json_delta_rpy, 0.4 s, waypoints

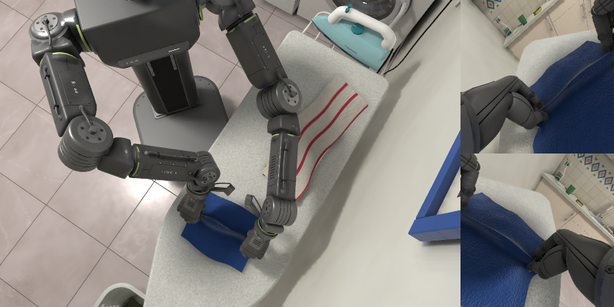R 551 -22 898, 8 4 -100, 66 -75 2, 1, tips 14 27 104, 18 41 105, 3 40 104, -11 39 102, -23 40 92. L 671 86 896, -5 -8 -100, -67 75 -3, 2, tips 13 -23 104, 17 -37 104, 5 -39 101, -11 -39 102, -24 -40 91. Camera 693 37 2003, -25 8 -96, 31 95 -1

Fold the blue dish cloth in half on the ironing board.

{"right": {"position": {"x": -0.7, "y": 1.3, "z": -2.0}, "rotation": {"roll": 0.0, "pitch": 0.2, "yaw": 0.0}, "grip": 0.00, "thumb": {"thumb_x": 6.0, "thumb_y": 44.8, "thumb_z": -29.2}, "index": {"index_x": -5.3, "index_y": -27.5, "index_z": -17.2}, "middle": {"middle_x": 1.0, "middle_y": -13.0, "middle_z": -7.0}, "ring": {"ring_x": 0.2, "ring_y": -0.8, "ring_z": -0.4}, "little": {"little_x": 0.0, "little_y": 0.8, "little_z": 0.0}}, "left": {"position": {"x": -0.7, "y": 1.8, "z": -2.0}, "rotation": {"roll": 0.1, "pitch": 0.2, "yaw": 0.0}, "grip": 0.00, "thumb": {"thumb_x": 5.8, "thumb_y": -42.5, "thumb_z": -25.1}, "index": {"index_x": -3.4, "index_y": 22.0, "index_z": -15.3}, "middle": {"middle_x": -0.9, "middle_y": 5.2, "middle_z": -2.4}, "ring": {"ring_x": 0.4, "ring_y": 1.4, "ring_z": -0.6}, "little": {"little_x": 0.1, "little_y": 0.0, "little_z": 0.0}}}
